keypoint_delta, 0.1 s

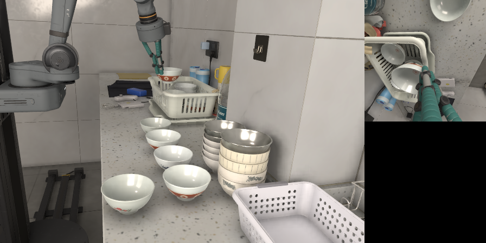R -81 169 1151, 20 93 31, -51 37 -78, 7. Camera 394, 1 31 95, 100 -5 0

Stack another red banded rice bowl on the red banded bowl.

R533502525513501486515497500
